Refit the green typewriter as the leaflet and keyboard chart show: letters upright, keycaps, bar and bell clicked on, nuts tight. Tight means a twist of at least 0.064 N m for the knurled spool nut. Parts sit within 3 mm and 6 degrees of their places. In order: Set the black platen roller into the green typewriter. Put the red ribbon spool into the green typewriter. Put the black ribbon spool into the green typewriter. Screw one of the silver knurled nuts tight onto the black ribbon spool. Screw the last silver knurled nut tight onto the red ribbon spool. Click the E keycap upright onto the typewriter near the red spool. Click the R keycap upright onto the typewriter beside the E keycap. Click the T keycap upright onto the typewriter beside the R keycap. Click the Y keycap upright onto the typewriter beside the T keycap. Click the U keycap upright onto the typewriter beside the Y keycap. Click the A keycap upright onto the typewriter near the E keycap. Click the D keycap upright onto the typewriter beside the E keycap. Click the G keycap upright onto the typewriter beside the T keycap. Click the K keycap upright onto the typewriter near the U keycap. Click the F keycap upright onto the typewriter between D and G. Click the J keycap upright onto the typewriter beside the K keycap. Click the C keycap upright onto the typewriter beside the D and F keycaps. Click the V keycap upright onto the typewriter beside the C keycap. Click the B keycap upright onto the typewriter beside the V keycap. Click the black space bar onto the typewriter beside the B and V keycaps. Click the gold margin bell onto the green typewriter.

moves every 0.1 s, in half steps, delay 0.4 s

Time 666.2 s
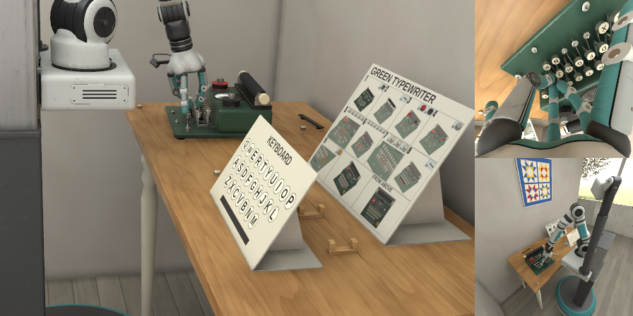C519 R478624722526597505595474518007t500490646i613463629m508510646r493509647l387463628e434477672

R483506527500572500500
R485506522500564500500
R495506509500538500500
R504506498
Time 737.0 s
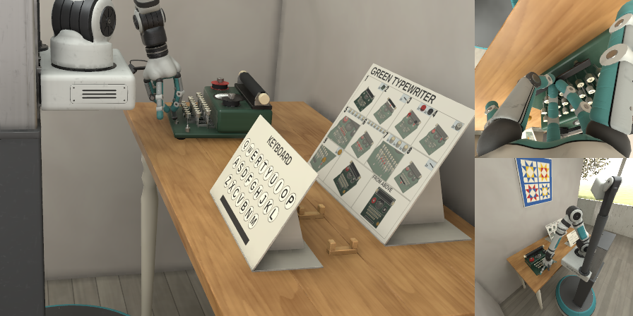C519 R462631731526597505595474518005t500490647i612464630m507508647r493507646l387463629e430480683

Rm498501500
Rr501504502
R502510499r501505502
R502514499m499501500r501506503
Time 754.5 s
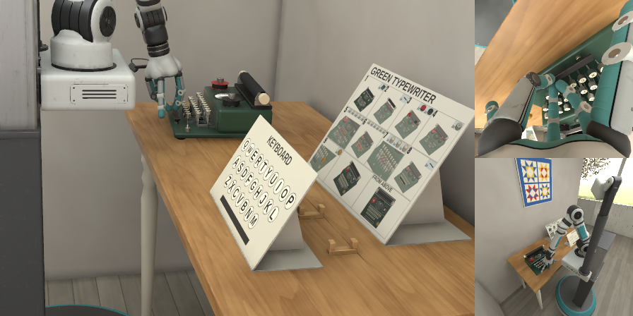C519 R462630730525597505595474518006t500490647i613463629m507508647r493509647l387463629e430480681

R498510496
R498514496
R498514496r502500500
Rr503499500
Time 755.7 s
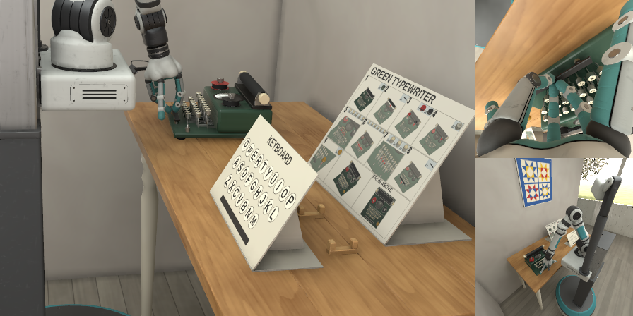C519 R463631729526597505595474518005t500490647i613463629m507508647r494508647l387463629e431480682

R502474495500502500500t500499500m500501500r500501500
R511448489503510501500t500495500m502504500r498504500
R527428471507528506500t500492500m504507500r496506500
R548422454508546509500t500490500m505509500r494508500
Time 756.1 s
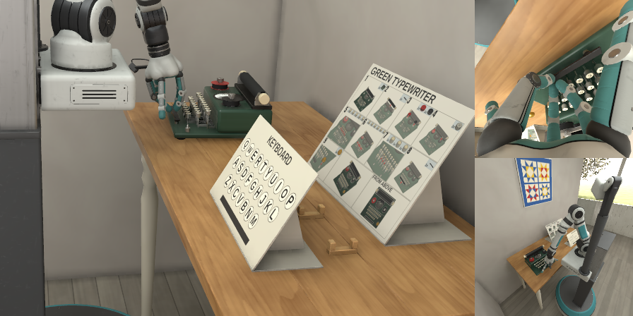C519 R463630725525597505595474518005t500490647i613463629m507508647r493509647l387463629e430479678

R565430438511560511500t500489500m506510500r493509500
R577444426512568512500t500489500m507510500r493510500
R583460419510572513500t500489500m507510500r493510500
R587470417509574511500t500489500m507510500r493510500
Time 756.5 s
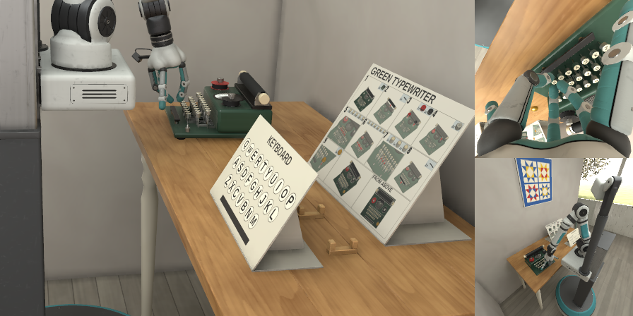C519 R466620723524597505597476508012t500485647i613463629m509511647r492511647l387463629e427475667

R590482416507574512500t500488500m507510500r493510500
R589494412505574511500t500491500m506508500r494508500
R588516415503574512500t500494500
R583538419502572510500r498503500
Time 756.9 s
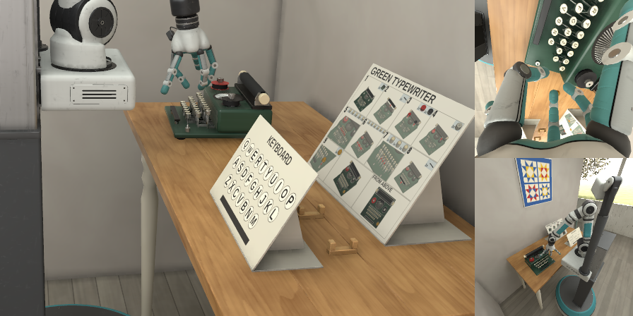C519 R481608708516599504591486460039t500472647i613463629m516522647r484522647l387463629e423473653

R572566430499574509500
R556586443499572509500
R536594463499558507500
R519590479498542505500
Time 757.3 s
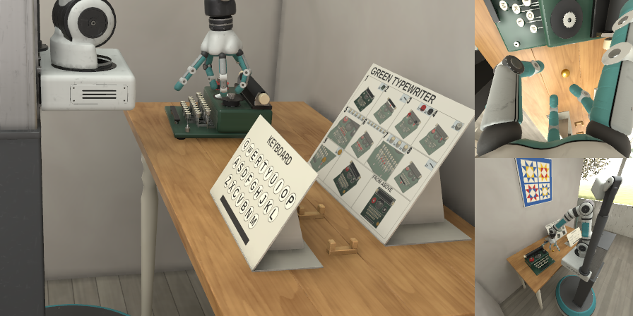C519 R500607690508600502557497418063t500460647i613463629m523532647r477532647l387463629e430473654

R507574491498524501500
R500554496
R498528496499502498500
hold
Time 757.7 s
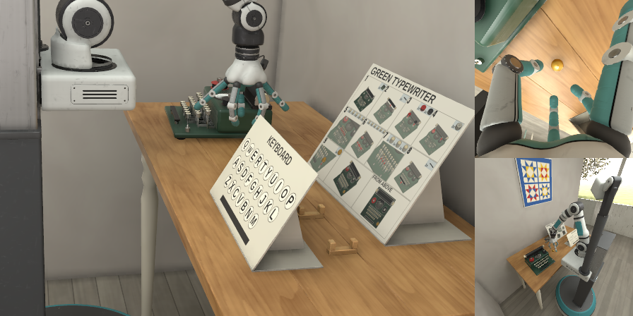C519 R512623678501600501510501400066t500459647i613463629m524533647r476533647l387463629e452480659

hold
hold
R499520498t500504500m498497500r502497500
R498536496t500507500m496494500r504494500
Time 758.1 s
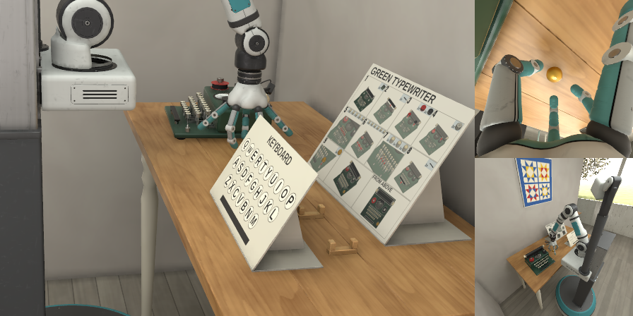C519 R513635677500600500499500400066t500459647i613463629m524533647r476533647l387463629e463486662

R498532496t500510500m494492500r506492500
R498516496t500511500m494491500r507491500
R497506497t500511500m493490500r507490500
Rt500511500m493490500r507490500
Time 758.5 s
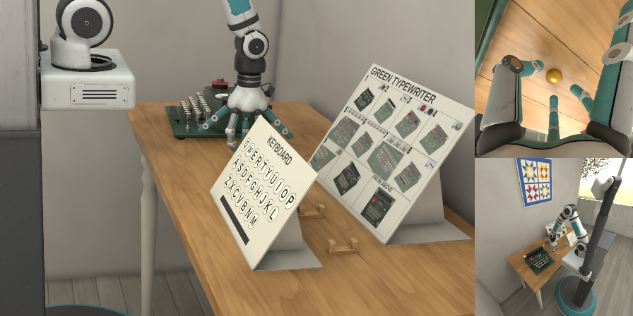C519 R513638677500600500498500400063t500461647i613463629m523532647r477532647l387463629e464486662

R499502498t500503499i499500501m498498499r502498499l501500501
Rt500507497i497501503m497495497r504495497l504501503
Rt500507497i493502506m497495497r503496497l506502505
Rt500506498i492503507l506502505
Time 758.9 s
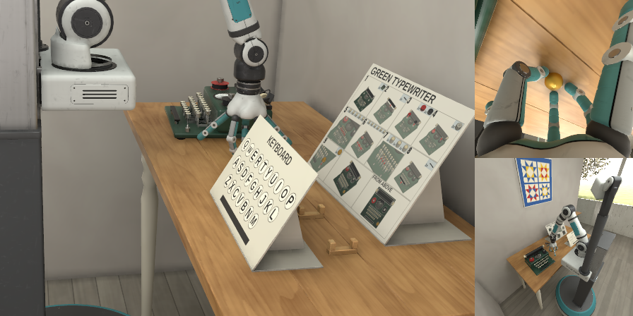C519 R513641677500600500499500400037t500474647i613463629m516522647r484522647l387463629e467489663

Rl506502505
Ri494502505l506502505
R497496499i494502505l506502505
R497474499i494502504l506502504
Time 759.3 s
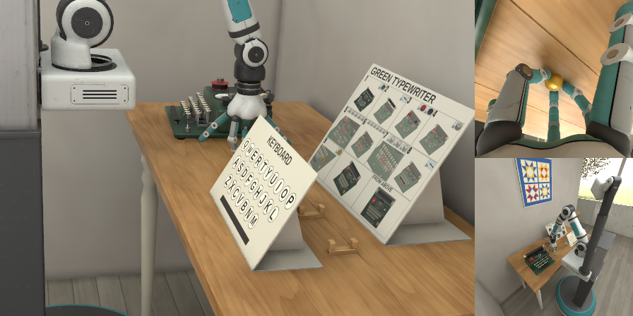C519 R514642677500600500499500400030t500478646i609464633m514519646r487518646l391465632e468489663

R497446499t500504498i497501502r502498499l506502504
R490414502t500503499m498497499r501498500
R483394507i499500500l504501502
R468388518t500504498i499500500r502498499l502501501
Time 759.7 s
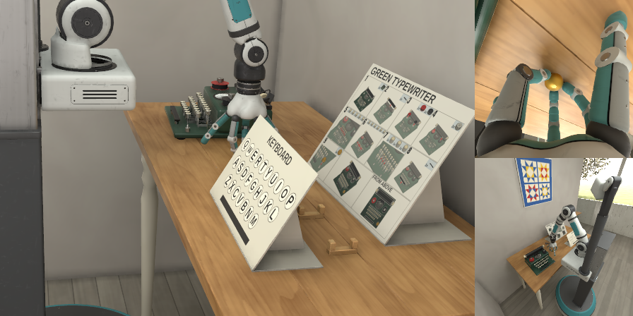C519 R513641677500600500499500400029t500478646i602467639m514519646r487518646l398467638e467489663

R454394530501498502500m498496498l502501501
R436416543501484502500t500505497i496501502r503497498l503501501
R425440549499466503500i495502503m497495497l504501502
R430466545499438503500t500505498i494502503l504501502
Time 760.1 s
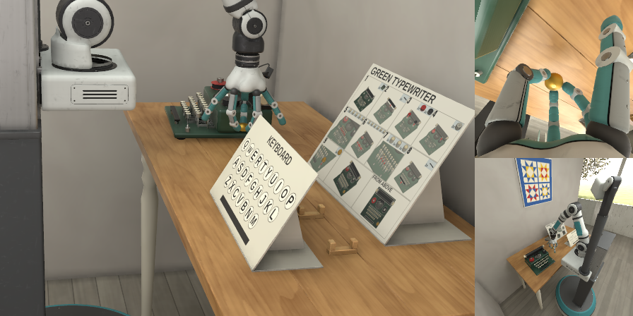C519 R511622678501600500499500400030t500478646i599468640m514519646r486519646l404469642e453480659

R444486537501412502500i495502503l503501502
R451500532501400502500i496501502m497496498l503501501
R454506530501398502500
R456512530501398502500
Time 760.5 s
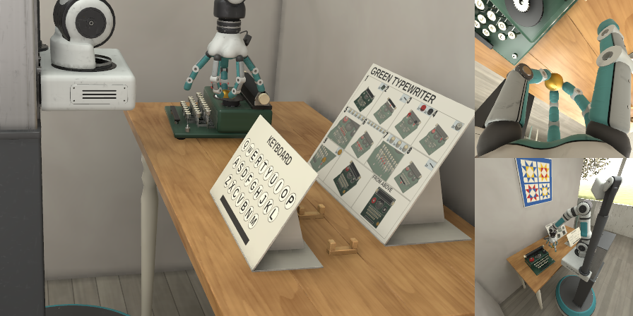C519 R497606688501600499517499401029t500478646i595469642m514519646r487519646l407470643e432474655

R457520527501398502500
R460530524501398502500
R466536521501398502500
R472542516500398500500
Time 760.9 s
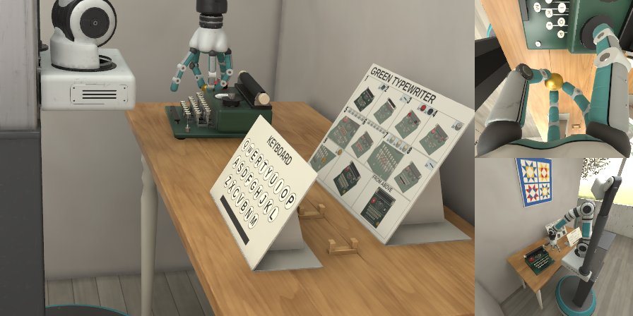C519 R487606695501600500579499439029t500478646i590470645m514519646r487518646l411471645e426473653

R479548513500400500500
R484556509501400502500
R489558505501406502500
R494554501502438499500
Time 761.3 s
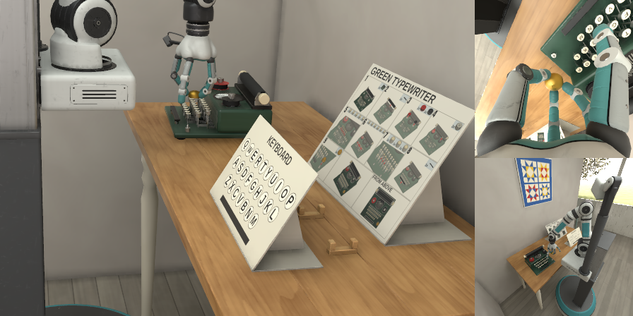C519 R479613701500600499599500511029t500478646i590470645m514519646r487518646l411471644e428473656

R497546499502470499500
R499526498
R499506498500498500500t500504498m497497499r502497499
Ri501500500r501498499l498499500
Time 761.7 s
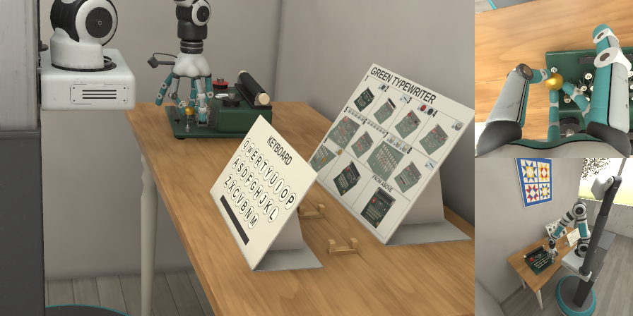C519 R476625703500600499569501573029t500478646i590470645m514519646r487518646l411471644e436476665

Ri503499498l496499499
Rt500503499i504499498m498497498l495499498
R501502497i504499498l496499498
R501506497
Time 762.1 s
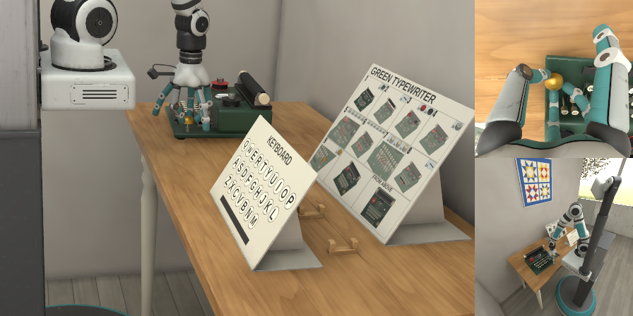C519 R475630703500600499563500578030t500478646i590470645m514519646r487519646l411471644e441478669

R500508500i502499499
R500508500
R499508498
R498508496
